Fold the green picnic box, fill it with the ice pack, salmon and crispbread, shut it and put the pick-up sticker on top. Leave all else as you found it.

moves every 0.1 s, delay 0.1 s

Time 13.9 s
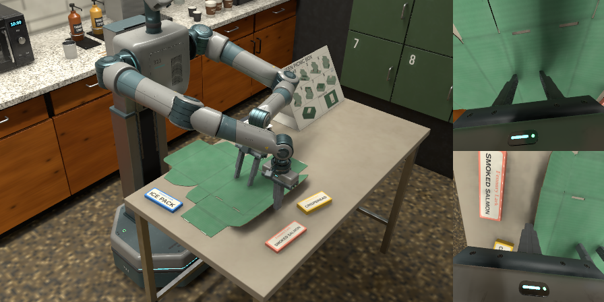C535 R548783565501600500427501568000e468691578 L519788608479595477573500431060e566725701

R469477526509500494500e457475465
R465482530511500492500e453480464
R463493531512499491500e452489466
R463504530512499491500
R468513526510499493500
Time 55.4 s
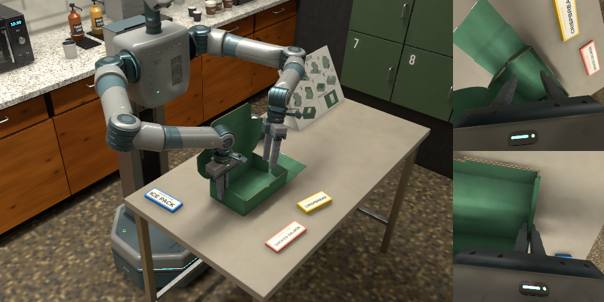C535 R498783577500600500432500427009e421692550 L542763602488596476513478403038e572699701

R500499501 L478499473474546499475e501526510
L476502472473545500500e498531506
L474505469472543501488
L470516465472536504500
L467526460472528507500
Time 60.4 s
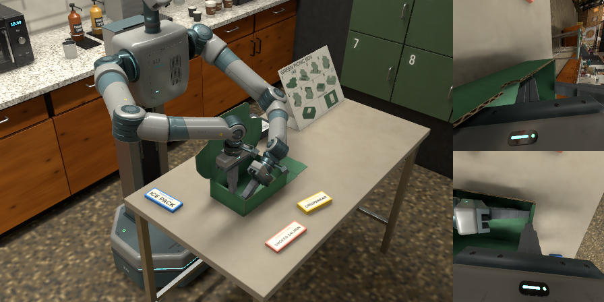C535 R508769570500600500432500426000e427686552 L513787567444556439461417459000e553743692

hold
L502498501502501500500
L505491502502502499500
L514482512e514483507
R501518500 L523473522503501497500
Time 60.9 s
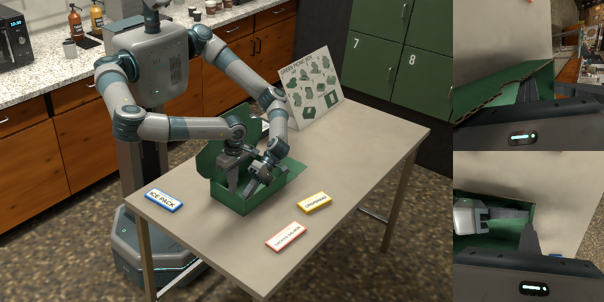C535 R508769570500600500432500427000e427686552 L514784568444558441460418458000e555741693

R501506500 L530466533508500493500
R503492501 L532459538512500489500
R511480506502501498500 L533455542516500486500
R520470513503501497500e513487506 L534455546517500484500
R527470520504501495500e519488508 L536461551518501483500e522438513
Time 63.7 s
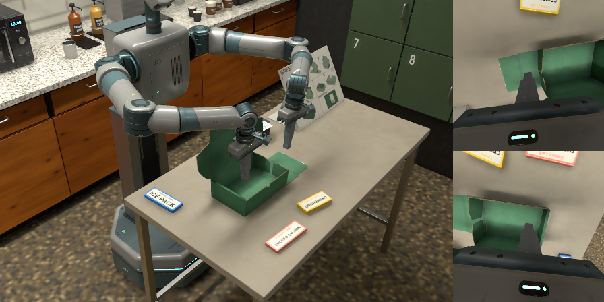C535 R519759576504600505431506428000e432682554 L562758624493599492432489428000e575692713

B502448501
B502441500
B502438500
B501439501
B501442501
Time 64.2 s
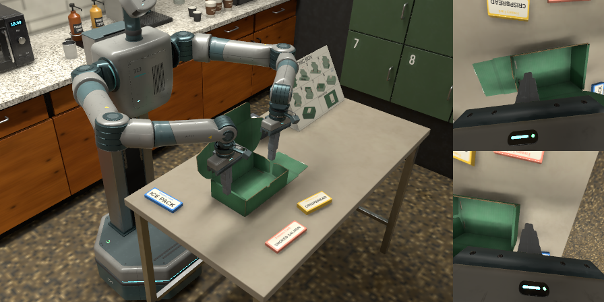C535 R500760554504600505431507428000e414682533 L543758603493599493432490428000e557692693

B501449500
B501459500
B501472500
B501486500
hold
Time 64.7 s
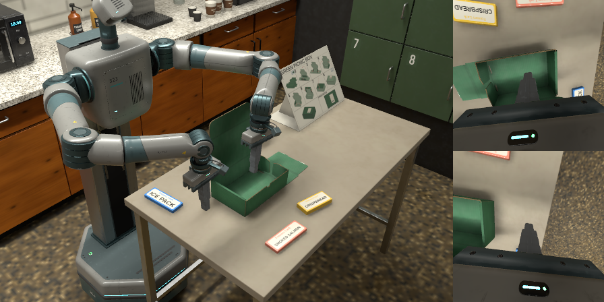C535 R484759536505600506432507427000e398682515 L526758584493600493432490428000e541692675

hold
R500499502
hold
hold
hold
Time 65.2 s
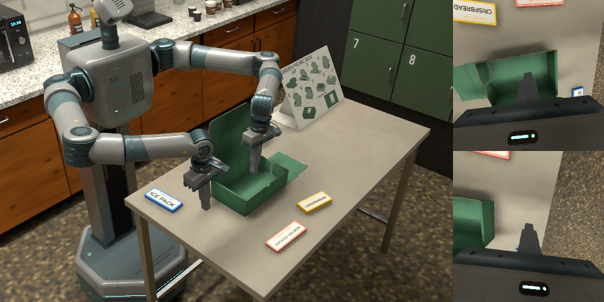C535 R484759536504600505432507427000e398682514 L527758585493599492432490428000e540692674

hold
hold
R516501518499500500510 L512501521
R531502534499500501520 L524502540499500501500
R545504549498500501500e557503532 L535504556
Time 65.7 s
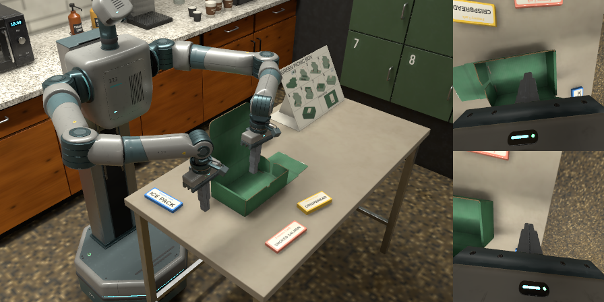C535 R485760536504600505431507428011e399682515 L527758585493599493432490428000e541692675

R548504553498500502511e560502538 L538505561
R548504553498500501500e560503542 L538505561499500501500
R547504551498500501510e556506545 L535504560
R546504550498500501500e554508549 L532505561501500499500
R546505549498499501509e553508554 L526508560504500497500
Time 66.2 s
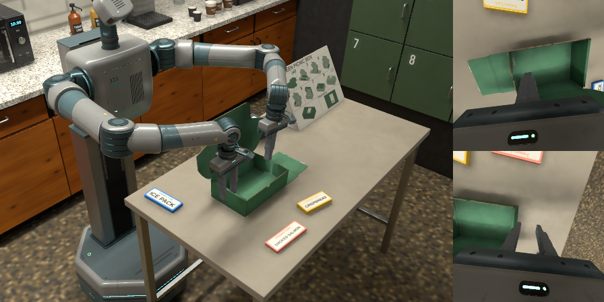C535 R506762558501600503431503427041e424683530 L544760610491599491432487428000e543694701

R545509548498500500500 L513509549507500494500
R542516544498500500504 L501509534508500492500
R532529533 L494505517507500494500
R521541520 L495502507
R513550511e515534526
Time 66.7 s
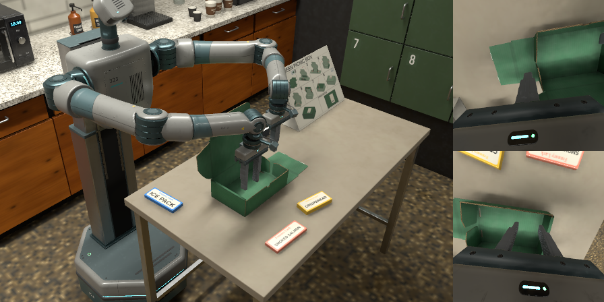C535 R526769578499600500432500427054e446691555 L550764630499600499432499427000e542694715

R510551507e512533524
R506544506
R502533503499500499503
R499519501
R497507498
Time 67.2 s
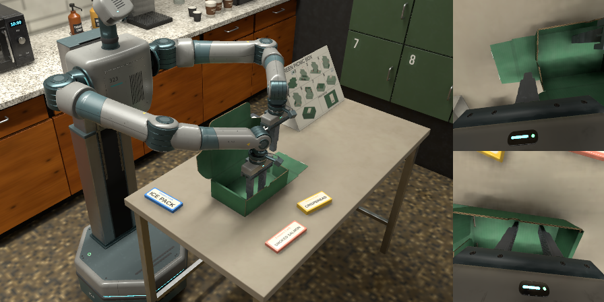C535 R530789581499600500431499427057e449702561 L549765630500600500432500427000e542694714

R489503492
R480503484
R474503477
R471503474
R470503474e480498470
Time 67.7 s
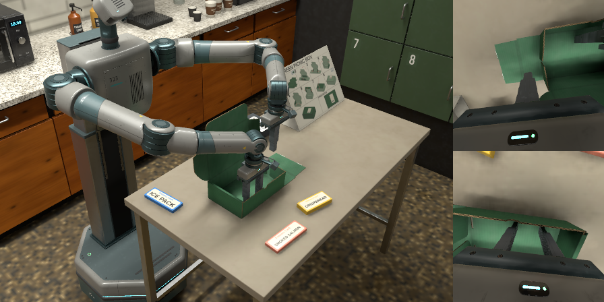C535 R524789577501600500432500427057e443701552 L549765630499600500432500427000e542694714

R470503474e479497471
R470503475e478496472
R470503475
R470503475
R470503474 L499501500500500499500
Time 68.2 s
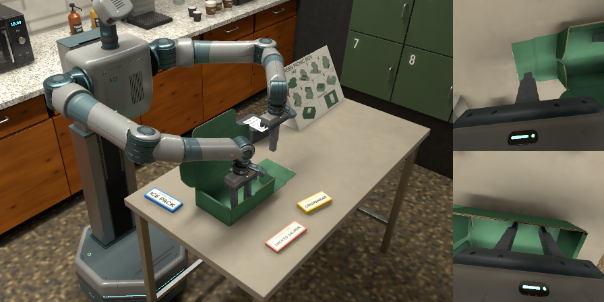C535 R514789567501600500432500427057e435699541 L549765630499600500432500427000e542694714

R470503474 L500516502501500499500
R472503475 L502532504502500498500
R479505482 L504545505e500516495
R488506490e493502494 L504546505502500498500
Re500503500 L503532504
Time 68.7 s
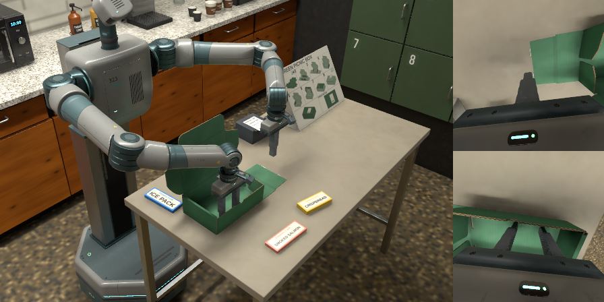C535 R503789557501600500431500427057e425698531 L551775631501600502432502427000e542698714

R495507498 L501516502
hold
hold
hold
hold
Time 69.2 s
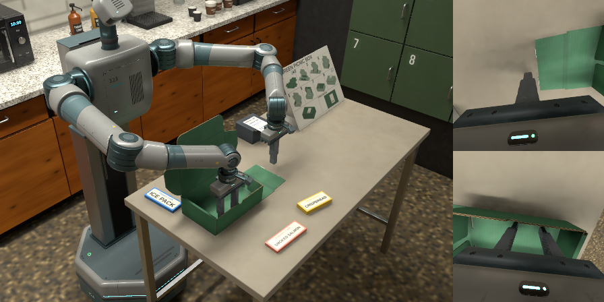C535 R503789557501600500431500427057e425698531 L551782632502600502432503427000e542700714

hold
hold
L498498498
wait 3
L499499499
hold
L499500499
L498507498
L497514497
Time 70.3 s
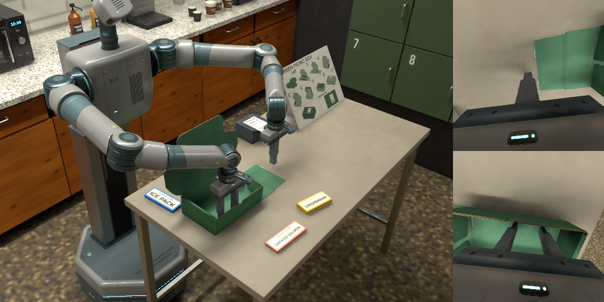C535 R503789557501600500431500427057e425698531 L551782631502600502432503427000e542700713

L496520496
L496520496
L494515495
L493507494
L493501493
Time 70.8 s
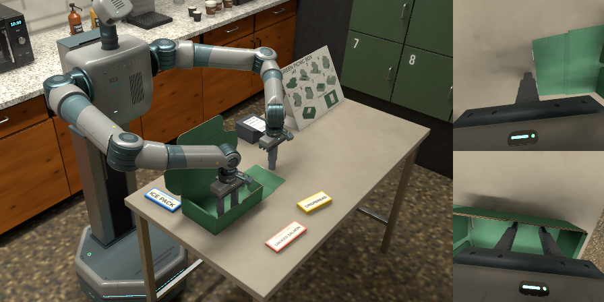C535 R503789557501600500431500427057e425698531 L550789630502600503432503427000e542704711

L492500492
L493498493
L494494495499500501500
L496488496494500505500
L496482496488500511500
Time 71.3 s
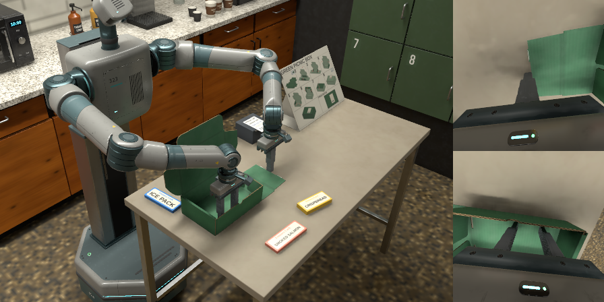C535 R503789557500600500431500427057e425698531 L548789628502600502432503427000e542704710

L494479494481500518500
L492479492475500523500
L488481487471500526500
L484482482470500527500
L480489477472500525500e491521519
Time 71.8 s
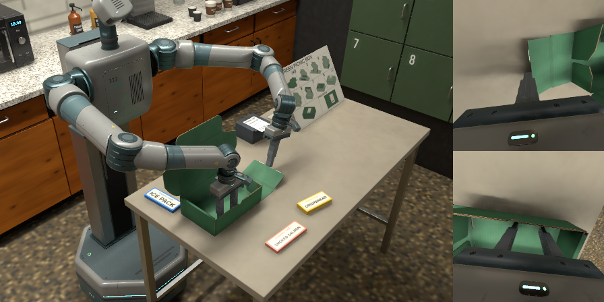C535 R502789557500600500432500427056e424698530 L545781626473592472437462432000e539707726

L478498475475500522500e493524508
L481508478482500516500
L485515483488500510500
L489515488
L492512492497500502500
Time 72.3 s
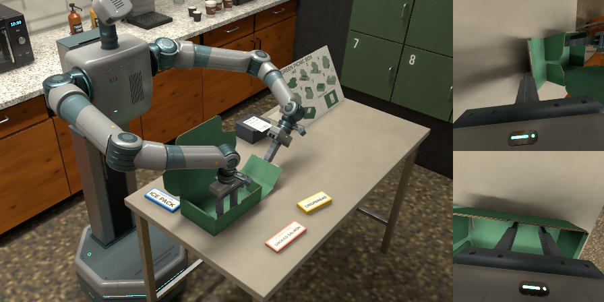C535 R502789557500600500432500427056e424697530 L538782617452571449451430448000e537715727

L492499493
L490487491498500501510
L485475486496500504509
L480470481493500506531
L472473475493500507500e502501493
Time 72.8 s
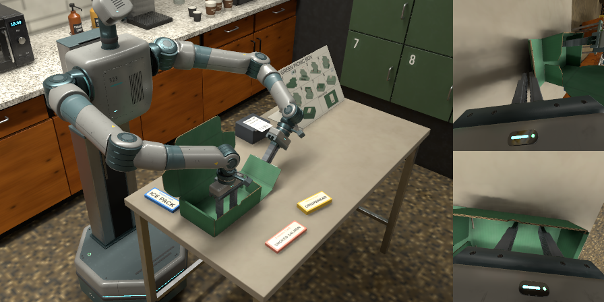C535 R502789556500600499432500427055e424697530 L536780616451568446453427450007e536716728

L466479471495501505540
L466486470502501499522
L469487474509500492504
R499507502500500500500 L470489476516500486500
L472491478521500481500
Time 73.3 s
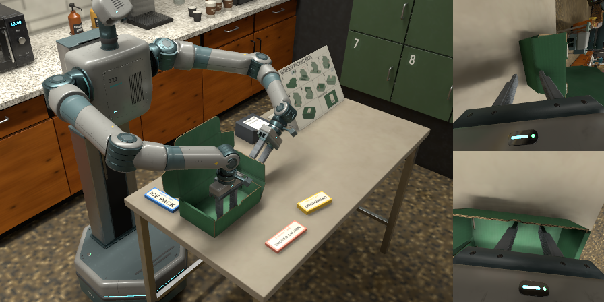C535 R502789556500600500432500427056e424697530 L524772605449566445455425452058e538714723

L475495479523501479500e514464440
L479499480523500478500e510467432
L483504483523500478500e506469428
L487510487524500477503
L492516493526500477500
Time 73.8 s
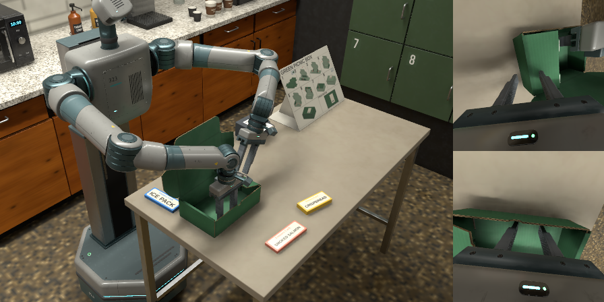C535 R502789556500600500432500427056e424697530 L514770596473592471438460433058e543700700

L497519497525500478500
L502521501518500484500
L505522505509500491490
L506524507
L505524507501500499483
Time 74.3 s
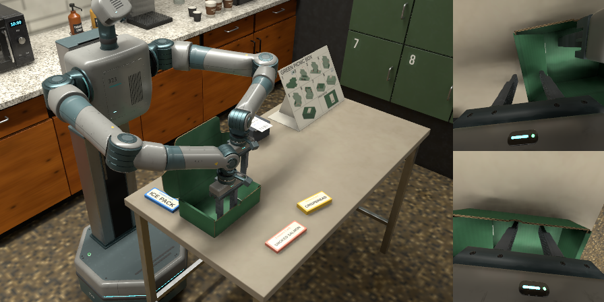C535 R502789556500600500432500427056e425698531 L513777594499600499432499427059e540695674

L504517506
L503509505500500500497
L505503506
L507502509501500500481
L508501510
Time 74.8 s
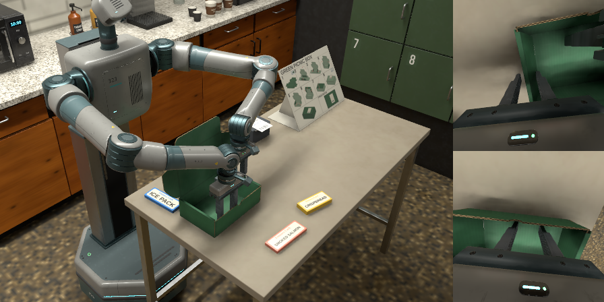C535 R502789556501600500432500427056e425698531 L514782596500600499432499427041e540698676

L507500510501500500490
L506499508501500499490
L503500505502501499491
L502500504502501499492
L501501502501500499493
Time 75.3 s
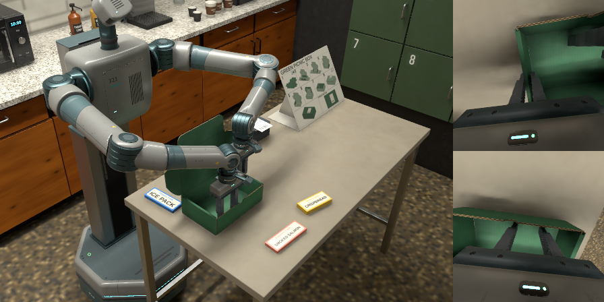C535 R503789557500600500432500427057e425698531 L516782598499600499432499427014e541698678

L500501502501500499494
L500501501501500500495
hold
hold
R502503506506500495479
R508498512512500489460
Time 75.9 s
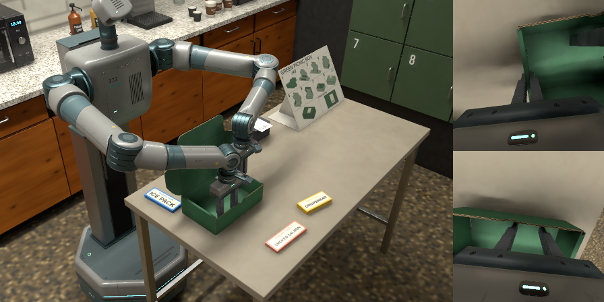C535 R503789557500600500432500427057e425698531 L517782599500600500432500427009e541697678

R512494519517500484460
R516491524519500482471 L497501498
R516489523519500482500e475520484
R517488524519500482500
R523490529521500481500
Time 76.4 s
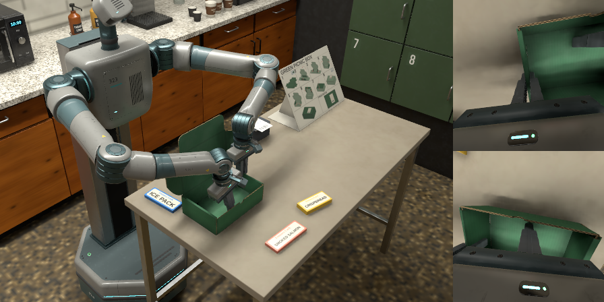C535 R508787564519596520434528430000e415704524 L517782599500600500432500427009e541697678

R529494535524500479500
R534496539526500477500
R535497538525500476500
R531498535521501479500e493556517
R526501529517501484500e499547520
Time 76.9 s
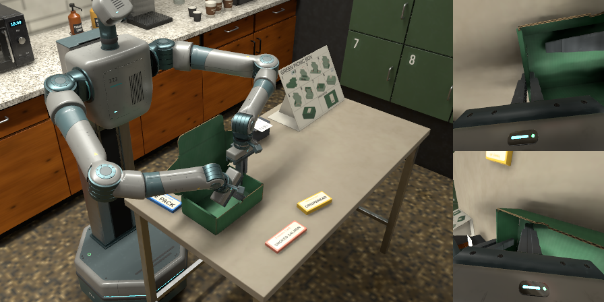C535 R522784580548570552452571449000e407727525 L517782599500600500432500427009e541697678

R516505519510501490500e502532516
R508509509505500495500e502521512
R501510502
R499511500 L498501500500501500500
R498507500 L497501501
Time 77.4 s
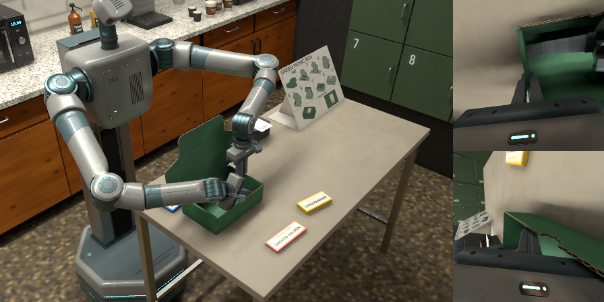C535 R527787585556557560461582458000e407736529 L517782599500600500432500426009e541697678

R498505500
L495501502
L495499503500501501517
L494491503
L497481501
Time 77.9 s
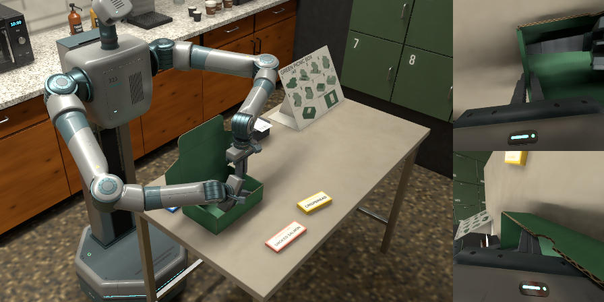C535 R527787585556556560462583459000e406737530 L516782599500600500432500427026e541697679

Re502501502 L499470499e501482500
L499465500e501478500
L500461500
L499463500
L500473500
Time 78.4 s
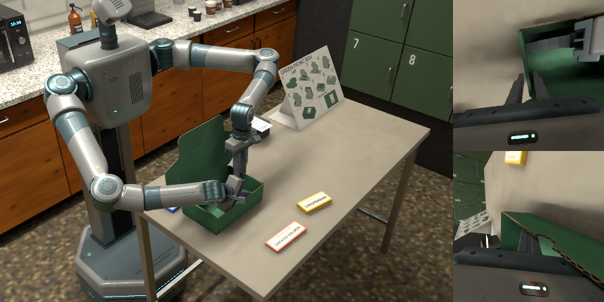C535 R527787585556556560462583459000e406737530 L515771599500600500432500427026e541690679

L500486500500500500474
L500499501
L500507501
L499513501
L499516500
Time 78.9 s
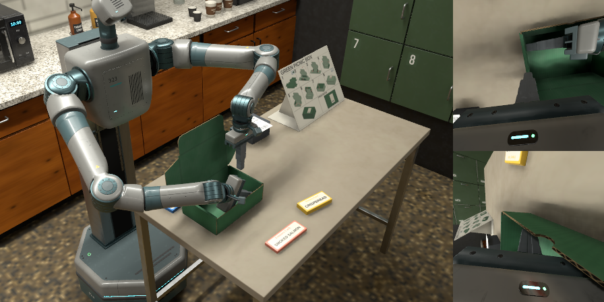C535 R527787585557556560462583459000e406737530 L516765599500600500432500427000e541687680

L498517499
L498516499
L499516499
L499520499
L499520499
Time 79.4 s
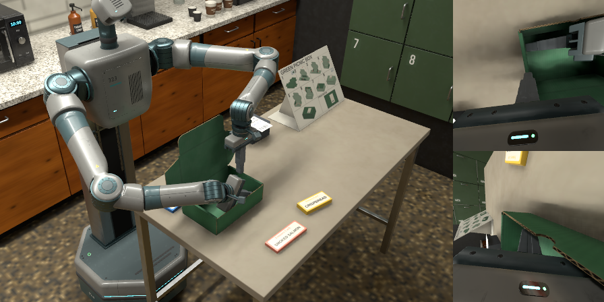C535 R527787585557556560462583458000e406736530 L515769599500600499432500427000e541690679

L499520500
hold
L499520500
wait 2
R498498500 L499501500
R496491497499499502500e501496497 L501483502500500500510e500488503
